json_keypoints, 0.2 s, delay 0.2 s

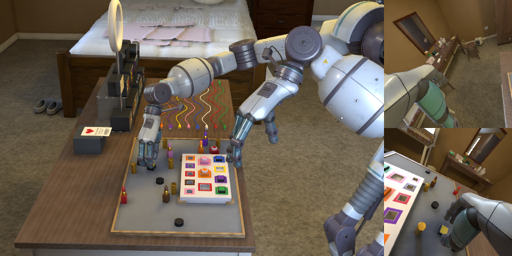R 812 -372 53, 0 0 -100, 68 74 0, 39, tips 22 28 153, 33 88 155, 9 88 154. L 749 258 430, 0 0 -100, -94 -34 0, 119, tips 22 14 152, 30 -130 154, 6 -130 154. Camera 1245 1067 962, -34 -82 -46, -93 38 2
{"right": {"points": [812.2, -371.7, 172.5, 791.9, -393.9, 52.6, 831.9, -350.4, 52.4], "thumb": [21.6, 28.3, 153.2], "index": [33.4, 87.6, 154.6], "middle": [9.5, 87.8, 154.2]}, "left": {"points": [749.3, 257.6, 550.4, 683.8, 234.0, 430.5, 814.4, 281.4, 430.3], "thumb": [21.6, 13.5, 151.9], "index": [29.9, -129.7, 153.6], "middle": [5.8, -130.2, 154.5]}}

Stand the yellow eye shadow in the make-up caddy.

{"right": {"points": [811.2, -371.9, 154.3, 794.1, -390.7, 34.4, 827.8, -354.0, 34.2], "thumb": [21.6, 33.3, 153.2], "index": [33.4, 82.6, 154.6], "middle": [9.5, 82.8, 154.2]}, "left": {"points": [749.1, 257.7, 550.4, 683.6, 234.1, 430.5, 814.2, 281.5, 430.4]}}
